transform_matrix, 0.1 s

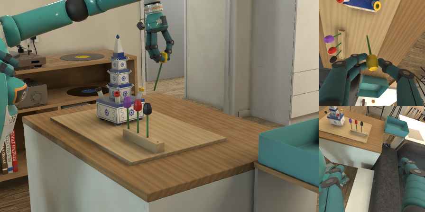R 155 -406 334, 69 31 -66, 56 -79 22, 126, tips 0 -75 146, 12 74 147, -12 74 147. L 637 122 256, 15 -16 -98, 80 59 3, 19, tips 0 20 145, 12 -18 146, -12 -14 146. Base. Camera 292 -1537 537, 19 95 -26, 98 -20 -2
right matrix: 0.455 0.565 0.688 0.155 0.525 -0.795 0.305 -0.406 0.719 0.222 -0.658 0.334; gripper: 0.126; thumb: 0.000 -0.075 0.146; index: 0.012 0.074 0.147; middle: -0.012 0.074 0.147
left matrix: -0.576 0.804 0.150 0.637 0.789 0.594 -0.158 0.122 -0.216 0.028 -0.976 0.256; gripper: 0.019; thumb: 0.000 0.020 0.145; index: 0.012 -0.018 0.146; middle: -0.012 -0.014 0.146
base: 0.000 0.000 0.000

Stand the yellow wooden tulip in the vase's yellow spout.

left matrix: -0.626 0.771 0.118 0.634 0.762 0.637 -0.116 0.170 -0.165 0.017 -0.986 0.265; gripper: 0.005; thumb: 0.000 0.013 0.143; index: 0.012 -0.013 0.144; middle: -0.012 -0.007 0.144
